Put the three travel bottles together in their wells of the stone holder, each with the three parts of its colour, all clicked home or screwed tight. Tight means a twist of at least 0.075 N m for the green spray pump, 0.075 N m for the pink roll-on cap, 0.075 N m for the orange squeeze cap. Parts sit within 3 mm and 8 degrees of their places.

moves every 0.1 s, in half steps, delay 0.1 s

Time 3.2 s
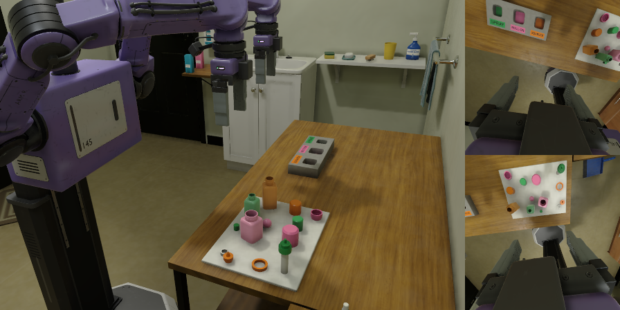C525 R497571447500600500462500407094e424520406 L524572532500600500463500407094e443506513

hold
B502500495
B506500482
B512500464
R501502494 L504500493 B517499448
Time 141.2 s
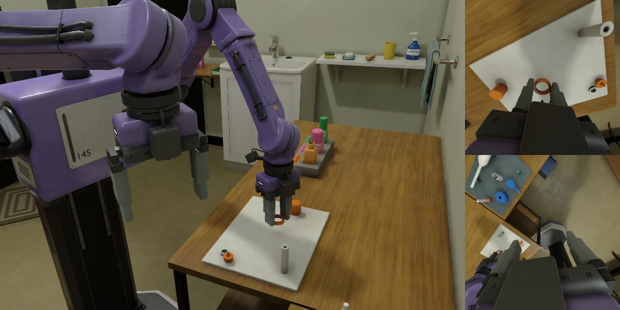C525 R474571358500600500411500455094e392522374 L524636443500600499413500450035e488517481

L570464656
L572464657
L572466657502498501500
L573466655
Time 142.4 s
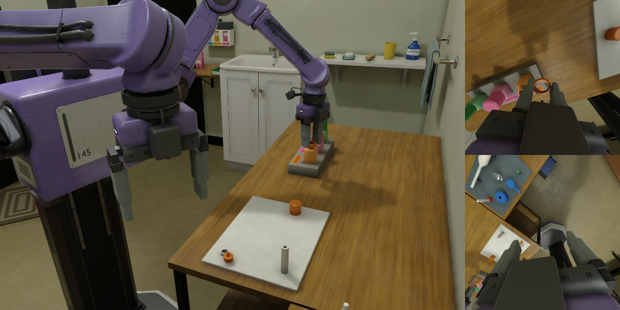C525 R474571359500600500411500455094e392522374 L559619520499600499415499448035e494513524

L522492548
hold
hold
hold
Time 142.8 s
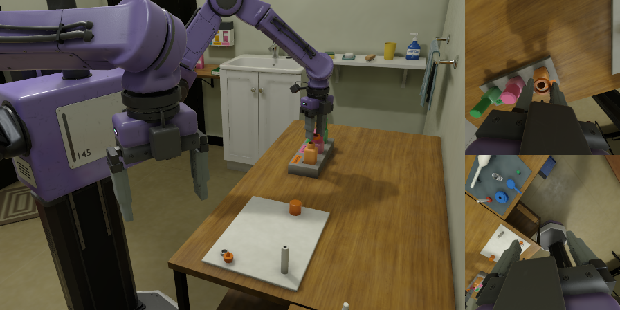C525 R474571359500600500411500455094e392522374 L562618526500600500415500448035e495513524

hold
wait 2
L493510508e502500492
L489518514e505502487
L488526516e507504488
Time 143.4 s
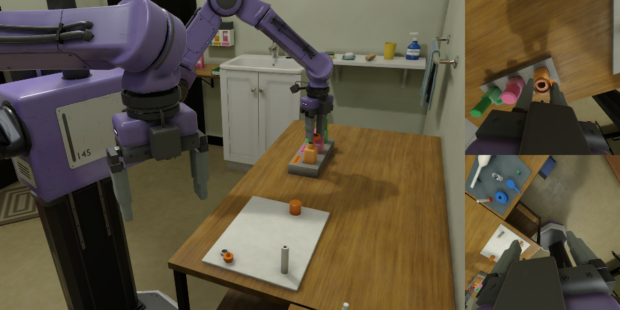C525 R474571359500600500411500455094e392522374 L562619526500600500415500448035e495513523

L492528514
L495530509
L498532503
L497532501
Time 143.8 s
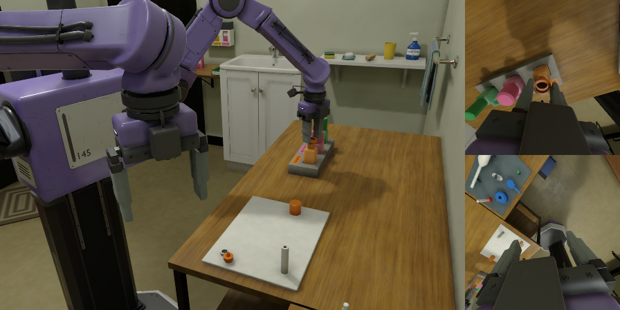C525 R474571358500600500411500455094e392522374 L561623528500600500415500448035e496514522

L500530500
L498522499
L500512500
hold
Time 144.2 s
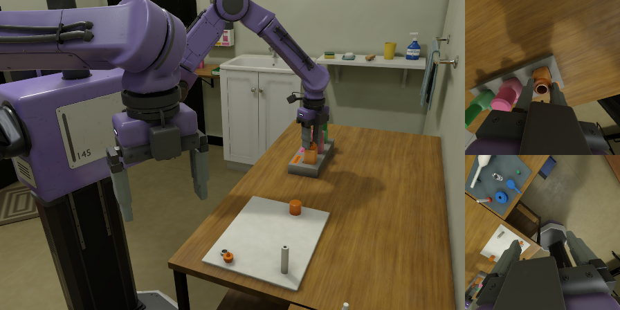C525 R474571358500600500411500455094e392522374 L560628529500600500415500448035e499517522

hold
L500500500500498500511
hold
hold
